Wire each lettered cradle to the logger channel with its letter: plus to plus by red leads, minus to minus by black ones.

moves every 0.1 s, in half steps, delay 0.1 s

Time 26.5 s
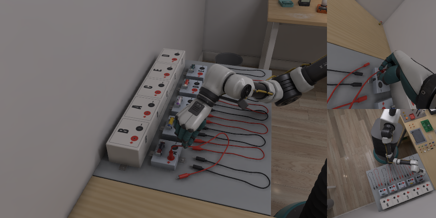C539 R515665411473596495448481417010t515529624i516565625m506544574r490540565l478539559e604655467

R506504478521446529500
R506506478518448532500t500499500
R506508478517448534500
R505512477516448536500
R505516477514450537500
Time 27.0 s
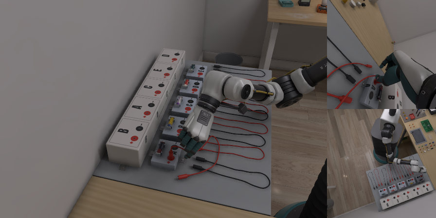C539 R515668406451587493491487401013t515527624i515566625m507544574r490540566l479539559e605655466

R505522477512450538500
R504526478512454538500
R504532482509464530500
R503534488505476521500
R503526493503488510500
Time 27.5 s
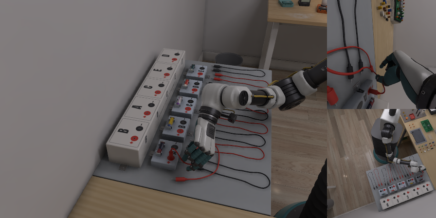C539 R514676400433571479529499404013t515527625i515566625m507544574r490540566l479539559e607658465

R502516496
hold
R503500500
hold
hold
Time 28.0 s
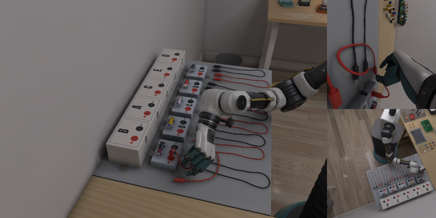C539 R514678400433571479530500405013t515527625i515566625m507544574r490540566l479539559e608658464

hold
R499496491500510500500
R493496483502524499500
R487496472503542500500
R485496469501552502500
